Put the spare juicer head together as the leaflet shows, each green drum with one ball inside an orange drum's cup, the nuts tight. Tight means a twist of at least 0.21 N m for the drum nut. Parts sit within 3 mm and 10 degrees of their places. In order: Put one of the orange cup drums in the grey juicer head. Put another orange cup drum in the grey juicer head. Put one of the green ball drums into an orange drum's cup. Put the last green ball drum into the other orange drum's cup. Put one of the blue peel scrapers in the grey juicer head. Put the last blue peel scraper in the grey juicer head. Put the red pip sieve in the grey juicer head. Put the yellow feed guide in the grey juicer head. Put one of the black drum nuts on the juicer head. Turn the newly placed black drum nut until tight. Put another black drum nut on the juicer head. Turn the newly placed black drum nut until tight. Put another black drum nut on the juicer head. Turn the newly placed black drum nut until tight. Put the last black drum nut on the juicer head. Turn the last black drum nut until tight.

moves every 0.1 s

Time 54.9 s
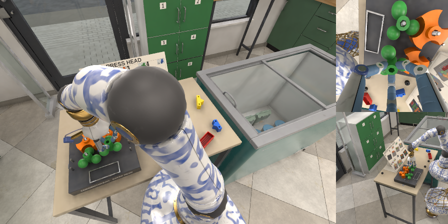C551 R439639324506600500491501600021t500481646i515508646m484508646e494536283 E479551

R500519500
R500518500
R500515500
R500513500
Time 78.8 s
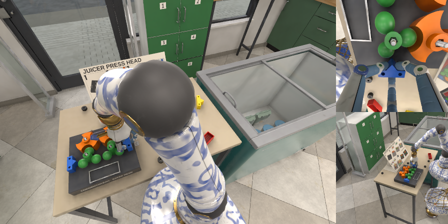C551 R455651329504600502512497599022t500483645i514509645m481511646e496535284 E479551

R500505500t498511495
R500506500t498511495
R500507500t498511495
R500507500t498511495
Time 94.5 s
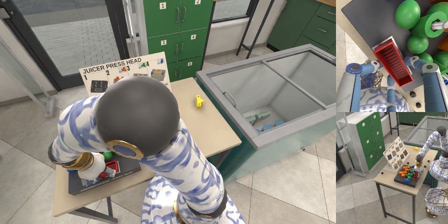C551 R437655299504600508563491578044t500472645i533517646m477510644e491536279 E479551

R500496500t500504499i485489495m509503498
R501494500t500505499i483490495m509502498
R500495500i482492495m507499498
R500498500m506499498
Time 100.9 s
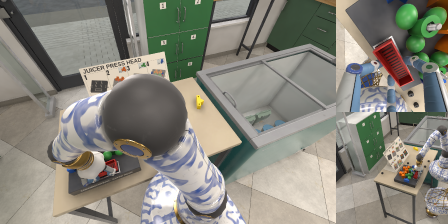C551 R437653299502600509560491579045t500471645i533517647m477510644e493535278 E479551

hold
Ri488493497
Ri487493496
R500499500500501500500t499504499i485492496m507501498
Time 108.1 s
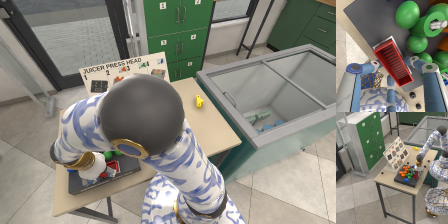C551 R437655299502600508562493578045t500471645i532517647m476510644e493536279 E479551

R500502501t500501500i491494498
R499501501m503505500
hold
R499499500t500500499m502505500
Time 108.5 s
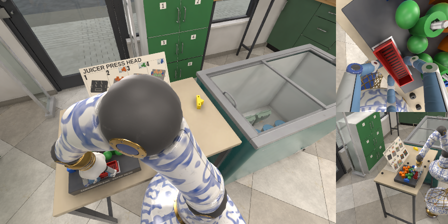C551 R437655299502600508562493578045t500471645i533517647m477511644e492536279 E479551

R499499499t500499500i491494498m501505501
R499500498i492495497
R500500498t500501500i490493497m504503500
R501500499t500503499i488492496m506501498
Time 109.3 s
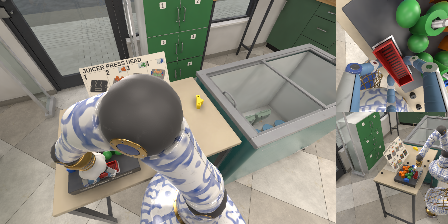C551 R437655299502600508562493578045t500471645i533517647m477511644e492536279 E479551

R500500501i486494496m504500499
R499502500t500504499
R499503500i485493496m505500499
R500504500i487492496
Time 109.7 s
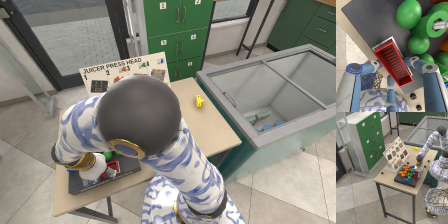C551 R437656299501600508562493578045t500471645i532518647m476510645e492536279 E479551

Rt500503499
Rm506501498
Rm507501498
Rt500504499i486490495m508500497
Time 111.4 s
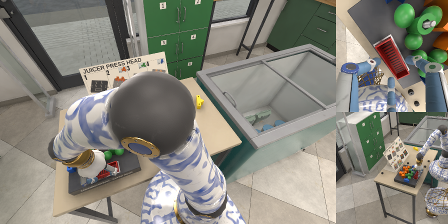C551 R438650299501600508561493579060t500463646i537521646m469516645e496534278 E479551

R515473510500493499500t500493501m492506501
R525477517499488498500t500493501i502502500m493505501
R535482524499483498500
R544488531498478498500m498502500
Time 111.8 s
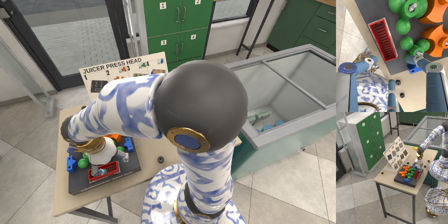C551 R447641306501600508548493588073t500456647i539523647m462521646e508531278 E479551

R549492536498475498500
R551496540499474498500
R552498541499473498500
R552501543499472498500
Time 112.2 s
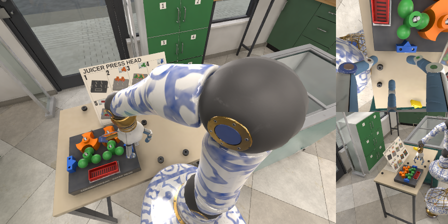C551 R470639324500600506507494600074t500456647i539523647m461522646e520529277 E479551

R551503544499473498500
R551505545499472497500
R550506545499472497500
R549507547499472498500
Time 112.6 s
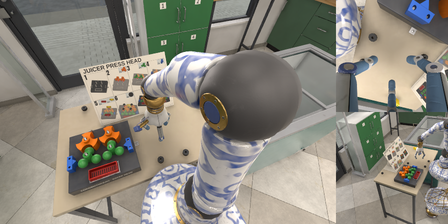C551 R491641342500600503467497594074t500456647i539523647m461522646e521530280 E479551

R548508548500473499500
R547509549500472499500
R546509550500472498500
R546510551500472498500
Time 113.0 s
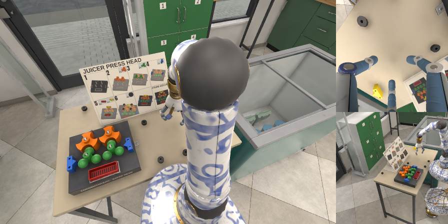C551 R508644360500600502437498577074t500456647i539523647m461522646e514532293 E479551

R545511551500473499500
R544512552500472499500
R543512553500472499500e503524551
R541512553500473499500
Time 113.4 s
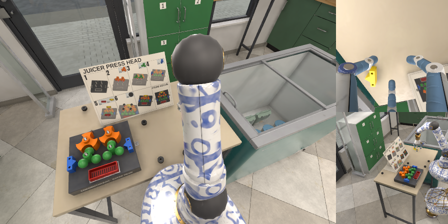C551 R526649381499600501412499547074t500456647i539523647m461522646e513541314 E479551

R539512552500474499500
R535513548500476500500
R529513541500480500500
R521513531501485500500
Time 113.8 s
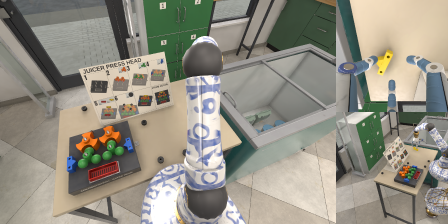C551 R540654400499600499401499514074t500456647i539523647m461522646e520553331 E479551

R514512521501489499500
R507510512501494499500
R504508506
hold
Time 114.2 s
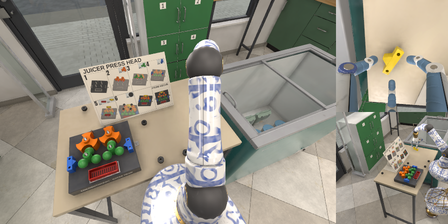C551 R545658406500600499400500504074t500456647i539523647m461522646e523558337 E479551

R500501501
hold
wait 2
R499503499
R498507498
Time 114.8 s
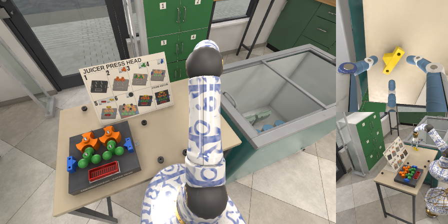C551 R545659406500600500400500504074t500456647i539523647m461522646e523559337 E479551

R498511499
R499513500t500503500i498499500m502499501
R500513500t500509500i493496500m507496501
R501511499t500512500i490494500m510494500
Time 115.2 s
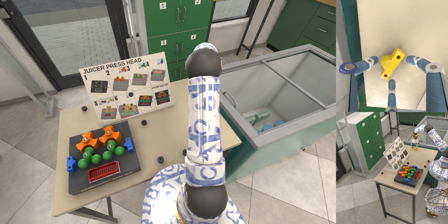C551 R544663406500600500400500504072t500457647i538522647m462522647e523560338 E479551

R501508500t500504500i493496500m507496500
R500505500t500505499i494496499m507496499
Rt500510497i488493496m512493496
Rt500517494i483489493m518489493
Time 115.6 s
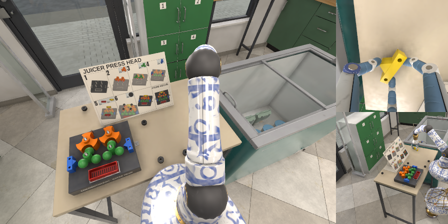C551 R544666406500600500400500504052t500465647i529518646m472517646e523561339 E479551

Rt500517495m515490494
Rt500519494i489489495m512488495
Rt500518495i489490496m511489495
Ri490490496m510489495
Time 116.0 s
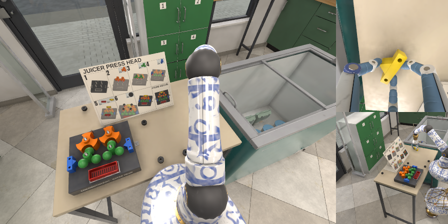C551 R544666406500600500400500504043t500466646i521516644m479516644e523561339 E479551

Rt500517495i491490496m509490495
R500500500t500515496i494491497m506491497
Rt500512496i498493498m503493498
Rt500511497i500494499m501494499
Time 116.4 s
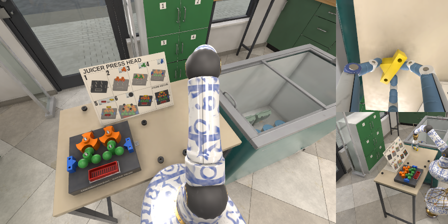C551 R544666406500600500400500504041t500466647i520517644m480517644e523561339 E479551

R500499500t500509498i502496500m499496500
R499492499t500508498m498496500
R497483498
R491474496500502500500
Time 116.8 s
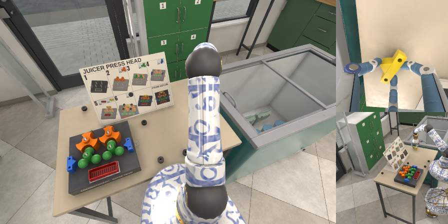C551 R543662405500600500400500505043t500465647i520517644m479517645e523560338 E479551

R484470493500505500500t500509498m500495500
R472470488500507500500e482482481
R462471483499510500500e477480477
R451475479499513500500e475480474
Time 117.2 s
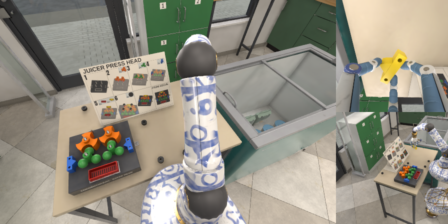C551 R530649400500600500401500517043t500466647i520517644m479517645e517552330 E479551

R445479477499514500500e476481472
R441483475499515500500t500507498i503496500m498496499e476484472
R440486474499516500500i504497501m497496500e477486473
R438489473499516500500t500506498m496497500e478489475
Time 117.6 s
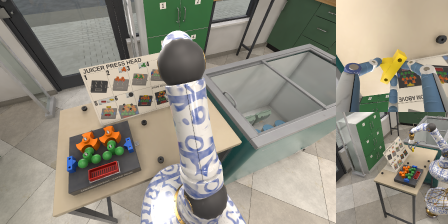C551 R506643389500600499408501538044t500465647i522517645m479517645e506544318 E479551

R438491473499516500500t500508498i502496500m498496500e480492477
R439493473499516500500t500509498i499495499m500495499e481495479
R438495473499516500500t500510497i497494498m503494498e481497481
R439497473499516500500t500511497i497493498m504494498e480499483
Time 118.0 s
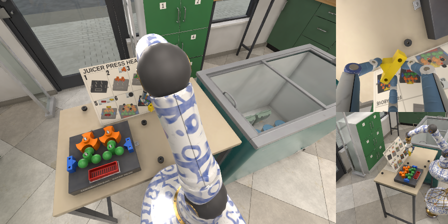C551 R483640379501600498417502556044t500466647i522517645m479517645e498542308 E479551

R439498474499516500500t500510497
R439499474499516500500i497494499m503494499
R438499473500516500500
R439500473500516500500
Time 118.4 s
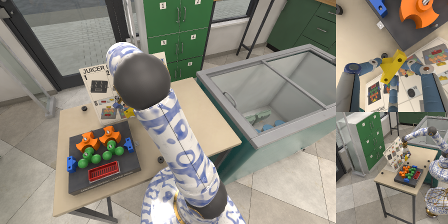C551 R454640366501600497434503575043t500466647i521517645m479517645e489543303 E479551

R439501473500516500500i499494499m501494499
R440502474499515500500t500509498i500495499m500495499
R442503475499515500500t500508498m499495499e472515490
R448504477500514500500i501496500m499496500e473516490
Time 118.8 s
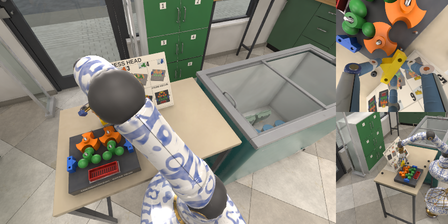C551 R430641356502600496453504588044t500466647i522517645m479517645e478548299 E479551

R455504480500511501500e477515492
R468505485500508501500i500495500m500495500e484512496
R479505491500506501500i499495499m501495499
R488506495i500495499
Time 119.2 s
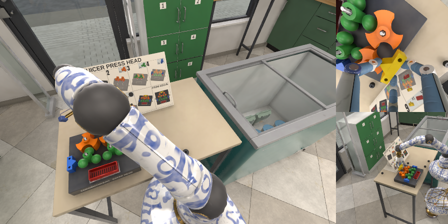C551 R417643350501600496463504593044t500466647i522517645m479517645e470553296 E479551

R494506498500501500500t500507498i501496499m499496499
R498505499
R500503500i501496500
R501502500t500509498i498495499m502495499
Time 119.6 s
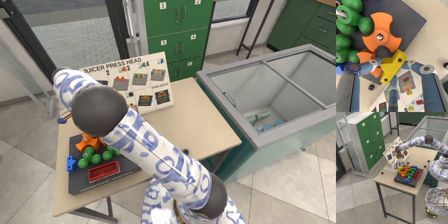C551 R416645350501600496463504593044t500465647i522517645m478517645e469555296 E479551

Rt500511497i496493498m504493498
Rt500512497m505493498
Rt500511497m503494498
Rt500510497i498494499m502495499
Ri499495499m501495499
Rt500509498m500496500
Ri500495500
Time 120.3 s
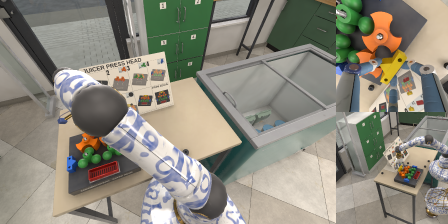C551 R416645350501600496463504593043t500466647i521517645m479517645e469555296 E479551

Rt500508498
R500502501500501501500i500496500
R500504502t500507498i501496499m499496499
R500506502500501501500i502497500m498497500
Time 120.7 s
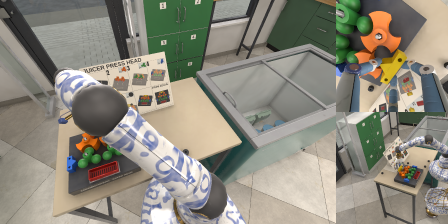C551 R416646350500600496464504593044t500466647i522517645m479517645e469555297 E479551

R500506501t500506499m497498500
R500506500t500507498i501496500m499497500
R500506500t500508498i499495499m501496499
R500505500i500495499m501495499
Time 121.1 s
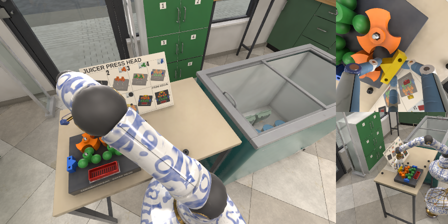C551 R416649350500600496465504593045t500466647i522518645m478518645e468556297 E479551

R500504500i500495499
R500502500m500495500
Rt500509498
Ri499495499m501495499
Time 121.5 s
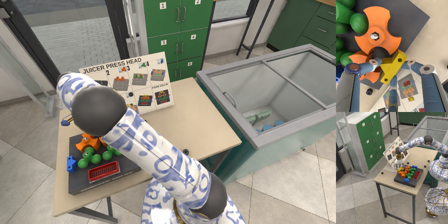C551 R416650350500600496465504593044t500466647i522517645m478517645e468556297 E479551

hold
Rt500508498i500495500
Ri501496500m499496500
Rt500507498
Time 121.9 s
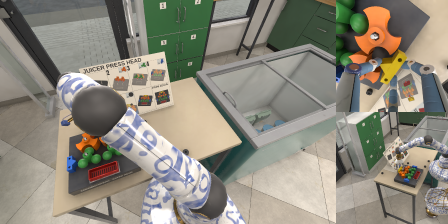C551 R416650350500600496465504593044t500466647i522517645m478517645e468556297 E479551

Ri501496500m498496500
R500500500t500506498i502496500
R500501500m498497500
R500503500
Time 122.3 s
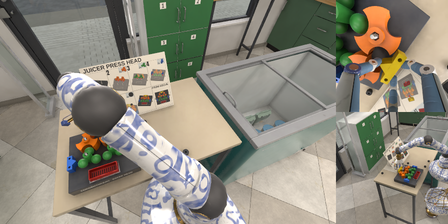C551 R416650350500600496465504593045t500465647i522517645m478517645e468556297 E479551

R500505500t500508498i500495499m501495499
R500507500t500510497i498494498m503494498
R500507499t500511497i497494498m504494498
R500507499
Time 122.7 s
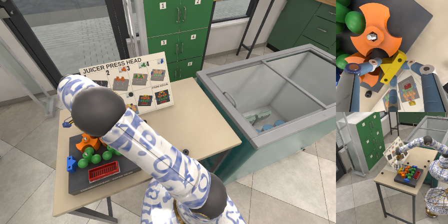C551 R416653350500600496465504593044t500466647i521517644m479517644e467557298 E479551

R500506500t500511497
R500505500t500508498i498495499m503495499
Rt500503500i499498500m501498500
R500499500t500499500i501500500m499500500
R500498500t500498500i502500500m499500500
